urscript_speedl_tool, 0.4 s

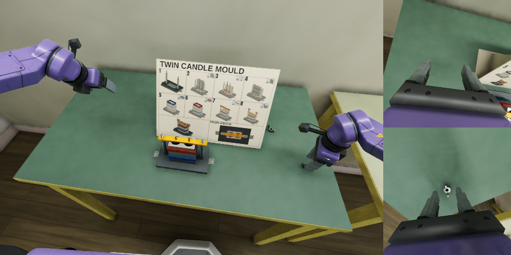R 421 601 293, 0 100 0, 48 0 88, 42. L -316 440 502, 6 85 52, 99 0 -12, 74. Base. Camera 1495, 0 80 60, 100 0 0

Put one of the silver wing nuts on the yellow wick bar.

speedl(in_tool([0.000, -0.001, 0.049, 0.00, 0.00, -0.02]), a=5) # right
rq_move(142) # right
speedl(in_tool([0.000, 0.000, 0.000, 0.00, 0.00, 0.00]), a=5) # left
rq_move(54) # left
set_base([0.000, 0.000, 0.000])
